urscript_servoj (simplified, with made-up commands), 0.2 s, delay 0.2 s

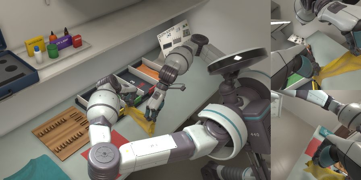R joints 128 23 -84 129 86 -55 18, 426 196 166, -1 6 -100, -3 100 6, 0, tips 18 53 153, 29 60 153, 5 66 156. L joints 137 69 -97 117 127 -59 -48, 599 198 167, 0 -12 -99, -3 99 -12, 0, tips 18 -49 154, 32 -59 154, 5 -61 153. Torso joints 313. Base. Camera -143 965 1131, 53 -57 -63, -72 -69 2
right: servoj([2.2350, 0.3958, -1.4686, 2.2540, 1.4951, -0.9548, 0.3195])
right: rq_move(255)
right: set_thumb([0.018, 0.053, 0.153])
right: set_index([0.029, 0.060, 0.153])
right: set_middle([0.005, 0.066, 0.156])
left: servoj([2.3895, 1.2009, -1.7003, 2.0450, 2.2179, -1.0356, -0.8416])
left: rq_move(255)
left: set_thumb([0.018, -0.049, 0.154])
left: set_index([0.032, -0.059, 0.154])
left: set_middle([0.005, -0.061, 0.153])
set_torso([0.313])
set_base([0.000, 0.000, 0.0000])

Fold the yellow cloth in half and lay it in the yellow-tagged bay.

right: servoj([2.2361, 0.2869, -1.4773, 2.1709, 1.4516, -0.9407, 0.3541])
right: set_thumb([0.024, 0.081, 0.141])
right: set_index([0.029, 0.047, 0.147])
right: set_middle([0.007, 0.054, 0.149])
left: servoj([2.3528, 1.2776, -1.6655, 1.9937, 2.2764, -1.0994, -0.9637])
left: set_thumb([0.025, -0.081, 0.141])
left: set_index([0.028, -0.043, 0.146])
left: set_middle([0.006, -0.054, 0.150])
set_torso([0.314])
